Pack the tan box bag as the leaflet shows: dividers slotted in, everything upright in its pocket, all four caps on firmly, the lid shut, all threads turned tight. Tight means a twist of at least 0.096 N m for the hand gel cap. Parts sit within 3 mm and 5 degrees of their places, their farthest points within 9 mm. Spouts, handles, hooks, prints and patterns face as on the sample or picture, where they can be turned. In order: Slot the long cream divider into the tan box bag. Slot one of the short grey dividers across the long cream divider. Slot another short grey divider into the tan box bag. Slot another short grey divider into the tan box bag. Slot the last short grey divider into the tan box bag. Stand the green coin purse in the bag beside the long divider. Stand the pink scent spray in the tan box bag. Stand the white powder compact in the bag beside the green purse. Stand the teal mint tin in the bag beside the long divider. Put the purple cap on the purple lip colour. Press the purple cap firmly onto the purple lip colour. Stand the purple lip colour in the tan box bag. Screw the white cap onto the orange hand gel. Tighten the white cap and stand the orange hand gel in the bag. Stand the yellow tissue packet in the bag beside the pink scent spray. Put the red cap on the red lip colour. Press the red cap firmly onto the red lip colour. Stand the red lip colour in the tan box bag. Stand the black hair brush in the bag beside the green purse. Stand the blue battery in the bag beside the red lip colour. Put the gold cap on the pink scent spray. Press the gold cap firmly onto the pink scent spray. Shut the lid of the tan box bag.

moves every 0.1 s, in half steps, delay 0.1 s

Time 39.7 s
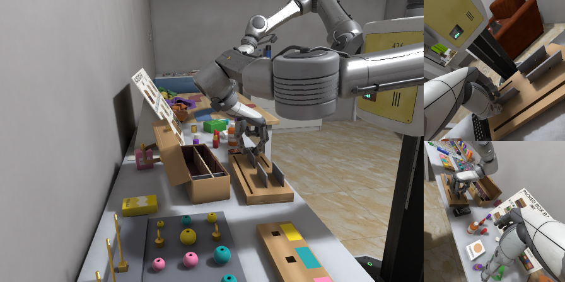C518 R527538536500600500428500431104t509490633i525612635m507613635r489613631e615456591 L526575452500599512400501490017t516466635i526433635m507433635r489456571e540518372

L502498498
Lt501497500i500502500m500502500
Lt501493500i500505500m500505500
Li500505500
Lt501494500i500505500m500505500
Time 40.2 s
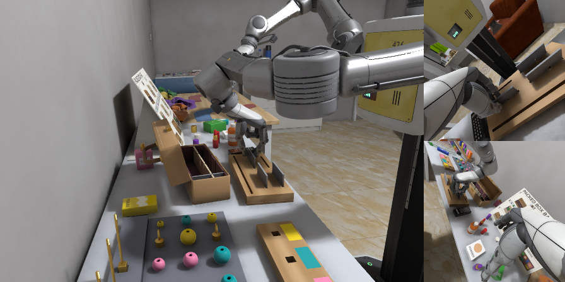C518 R527538536500600500428500431104t509490633i525612635m507613635r489613631e615456591 L526575452500599512400501490007t517460635i526437636m507437635r489456571e540517372

Lt501495500i500505500m500505500
Lt501495500i500505500m500505500
Lt500500499i500503500m500503500
Lt501493497i499503498m500502498
Lt501487495i498505497m500504497r500500497
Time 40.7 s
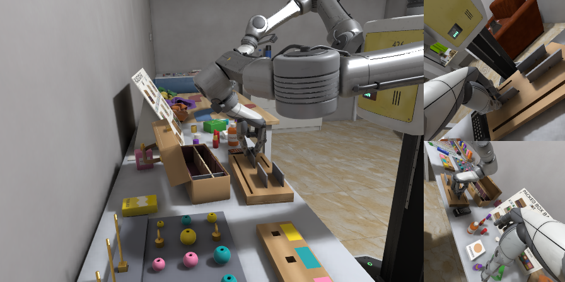C518 R527538536500600500428500431104t509490633i525612635m507613635r489613631e615456591 L526575452500599512400501490001t517459635i526441636m507441636r489456571e540516372

Lt502483494i498506497m499505497
Lt502485495r500500497
Lt501486495r500500497
L502496498t501486495m500506497r500500497
L502486498t501486495r500500497
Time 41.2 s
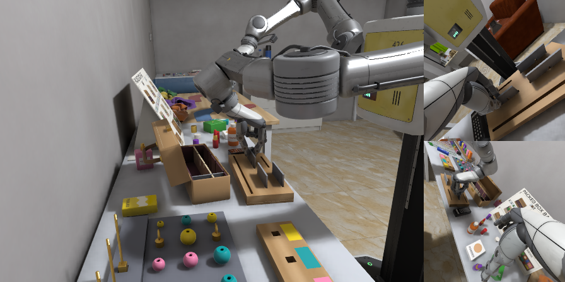C518 R527538536500600500428500431104t509490633i525612635m507613635r489613631e615456591 L526575452500599512400501490000t517456634i526441635m506441635r489456566e540516372

L502474498t501486495r500499497
L502468498t501486495r500499497
L502472498t501486495r500499497
L502482498t501486495
Lt501486495r500499498
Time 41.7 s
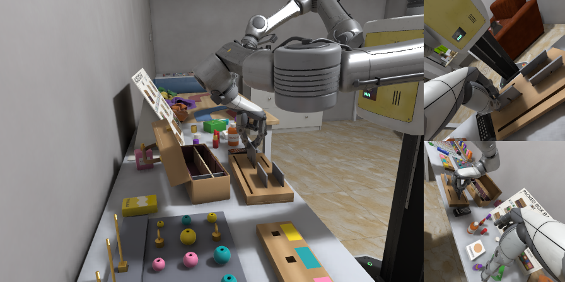C518 R527538536500600500428500431104t509490633i525612635m507613635r489613631e615456591 L526569452499599512400501490000t517456634i526441635m507441635r489455562e539513371

Lt501486495
Lt501486495
Lt501486495
Lt501486495
L502496498t500486495
L499482496500490500500t500486495
L493468493500480500500t500486495
L486460487498468498500t500486495
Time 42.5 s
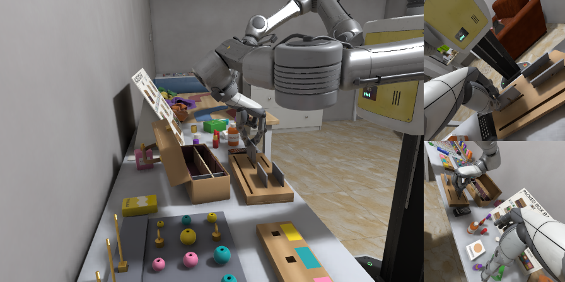C518 R527538536500600500428500431104t509490633i525612635m507613635r489613631e615456591 L525566452499599512401501483000t517456634i526441635m507441635r489454560e540512369

L479460484498460498500t500486495e508474469
L471462479498454498500t500486495r500499500e511474461
L466464476498452498500t500486495e511476459
L462468473498450498500t500486495
L461472471500450500500t500486495
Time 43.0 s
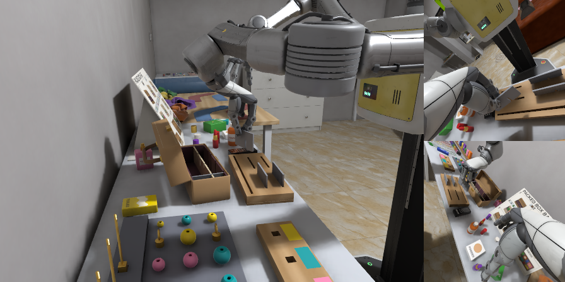C518 R527538536500600500428500431104t509490633i525612635m507613635r489613631e615456591 L517557446497600509416502445000t517456634i526441635m507441635r489453560e543505360

L459476470500450500500t500486495
L457480470500452500500t500486495
L457482470500452500500t500486495e519482465
L457484470500450502500t500486495e519482465
L457488470500450502500t500486495e516484470
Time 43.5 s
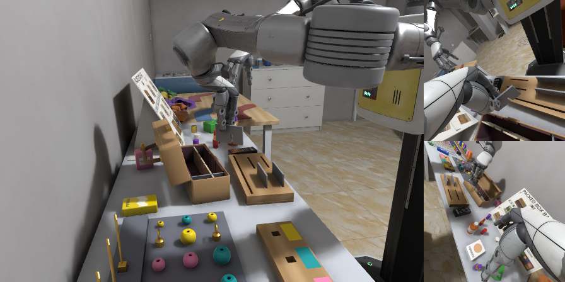C518 R526538536500600500428500431104t509490633i525612635m507613635r489613631e615455591 L504552439494600506449502414000t517456634i526441635m507441635r489453560e547501349

L459494470502452502500t500486495e515488472
L459496470502452502500t500486495e520488469
L461500471502450502500t500486495e517488473
L464506473502452502500t500486495
L469512478502454502500t499486495
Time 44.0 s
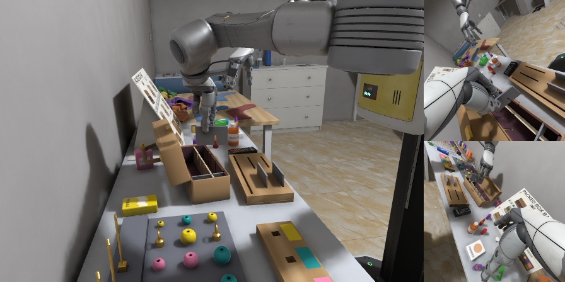C518 R527538536500600500428500431104t509490633i525612635m507613635r489613631e615456591 L493552431491600503491502400000t517456634i526441635m507441635r489453560e552497342

L475516481501458504500t499486495
L482520487501464504500t499486495
L490522490502472502500t499486495
L495524493502480502500t499486495
L501516496500490502500t499487495e500498500
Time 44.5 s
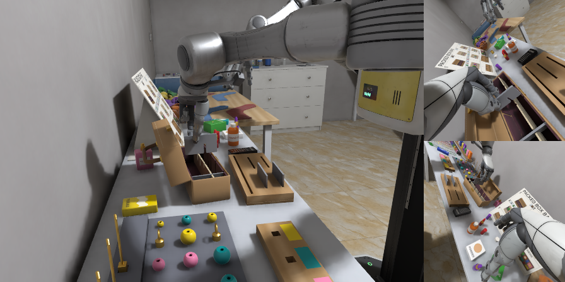C518 R527538536500600500428500431104t509490633i525612635m507613635r489613631e615456591 L488556428490599501520503402000t517456634i526441635m507441635r489453560e554497338

Lt499487495
Lt499486495
Lt499487495
L502498498t499487495
Lt499487496
L502500498500500498500t499487496
L498506498504500489500t499486496
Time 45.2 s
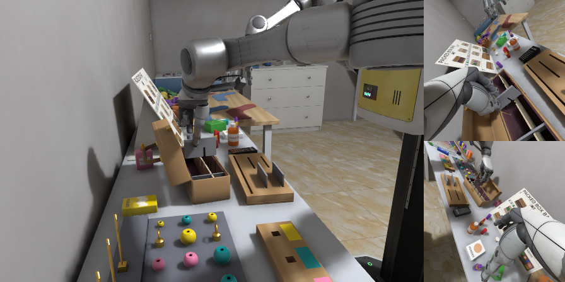C518 R527538536500600500428500431104t509490633i525612635m507613635r489613631e615456591 L488558428489599500523503403000t517456634i526441635m507441635r489453560e555496338

L494512497508500481500t499486495
L494512499t499486495
L498510498501500494500t499487495
L502506498t499487495
L502506498t499487495
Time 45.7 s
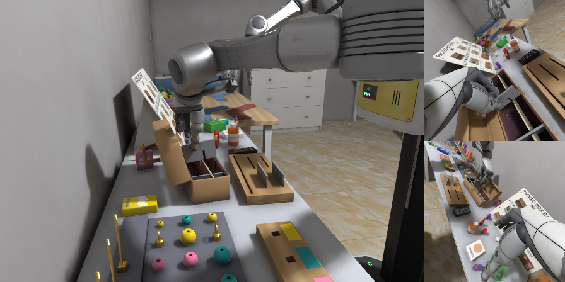C518 R526538536500600500428500431104t509490633i525612635m507613635r489613631e615456591 L487561428499600504523504403000t517456634i526440635m507441635r489453560e553500340

L500504498500500502500t498487495
L498502498499500504500t498487495
L500502498499500506500t498487495
L504504499499500508500t498487495
L506504499499500508500t498487495
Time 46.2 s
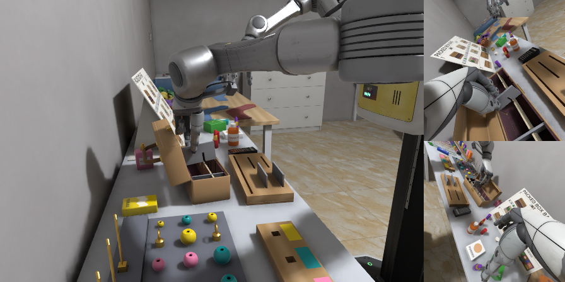C518 R527538536500600500428500431104t509490633i525612635m507613635r489613631e615456591 L486562428497600503523504403000t517456634i526441635m507441635r489453560e553500340

L506506499499500508500t498487495
L506506499499500508500t498487495
L506504501499500508500t498487495
L504506499t498487495
L504508499499500504500t498487496
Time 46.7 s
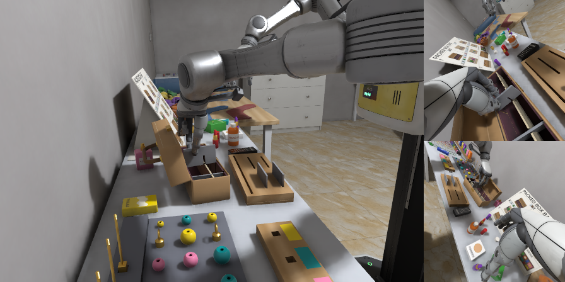C518 R527538536500600500428500431104t509490633i525612635m507613635r489613631e615456591 L487564428489599501522504403000t517456634i526441635m507441635r489453560e554500338

Lt498487496
Lt498487495
Lt498487495
Lt498487495
Lt498487495
Lt498487495
L502500498t498487495
L504508499501500506500t498487495
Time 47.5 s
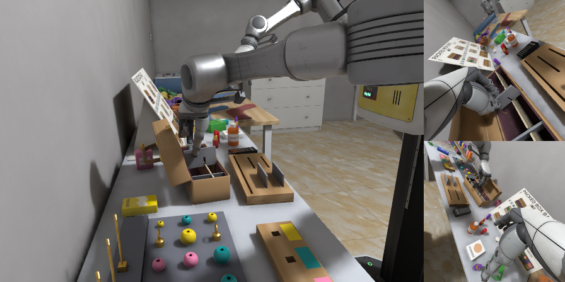C518 R527538536500600500428500431104t509490633i525612635m507613635r489613631e615456591 L487565428488599501522504403000t517456634i526441635m507441635r489453560e554501338

L509514497500500512500t498487495e508502489
L511522498500500510500t497487495e505506493
L506528499t497487495
L504532501t497487495
L504530501t497487495
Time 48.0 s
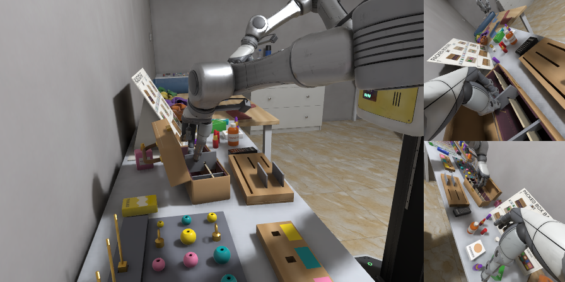C518 R527538536500600500428500431104t509490633i525612635m507613635r489613631e615456591 L488569428482598501522505403000t517456634i526441635m507441635r489453560e555503337

L504528499t497487495i499506498
L504522499t497487495
L504516499t497487495
L504512499t497487496
Lt497487496
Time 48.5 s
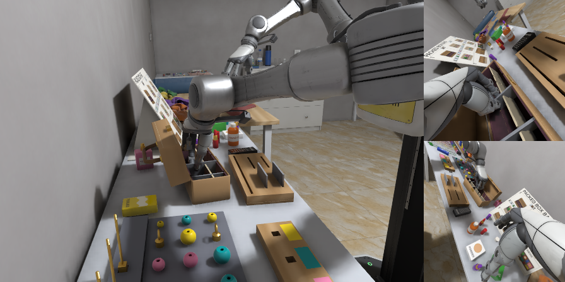C518 R527538536500600500428500431104t509490633i525612635m507613635r489613631e615456591 L488575428483598501522505403000t517456634i526441635m507441635r489453560e555506337

Lt497487496
Lt497487495
Lt497487495
Lt497487495
Lt497487496
Lt497490496i499505498m500504498
Lt499497499i500502500m500501500
Lt500501500i500499500m500499500
hold
Lt500501500i500499500m500499500
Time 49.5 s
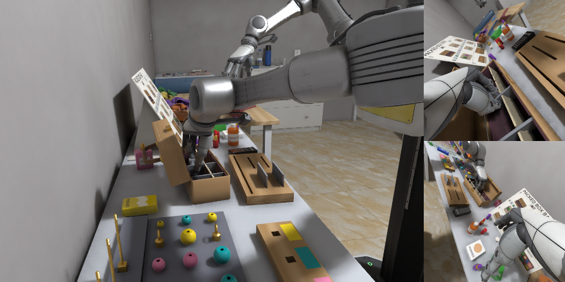C518 R527538536500600500428500431104t509490633i525612635m507613635r489613631e615456591 L488576428483598501522505403002t517458634i526439636m507440635r489453560e555506337

L502500500i500499500m500499500
Lt500503500i500497500m500497500
Lt499504500i500495500m500496500
Li500495500m500498500
Lt500501500i500496500
hold
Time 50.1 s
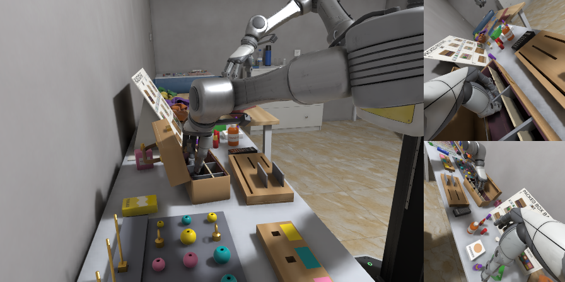C518 R527538536500600500428500431104t509490633i525612635m507613635r489613631e615456591 L488576428483598501522505403011t516462634i526434635m507436635r489453560e555506337

hold
L502478498
L502458498500502500500t500502500m500499500r500501502
L507446497498508500500t499504500i500499500m500497500r500502505
L513448498498518498500i499500500r500501506
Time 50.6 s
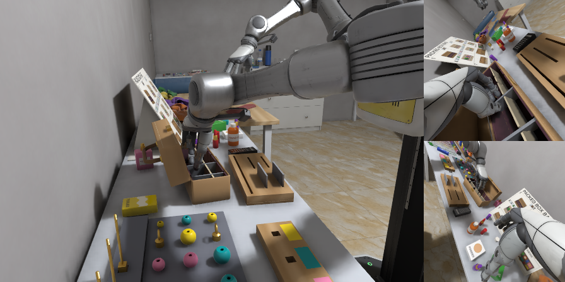C518 R527538536500600500428500431104t509490633i525612635m507613635r489613631e615456591 L488571428483598501521505402012t516462634i526433635m507436635r489454562e555503337

L523454496496530497500r500501506e497474506
L534462494496542497500i500501500r500501505
L544466494496548497500r500502504
L552472493497548495500
L556478494497548495500
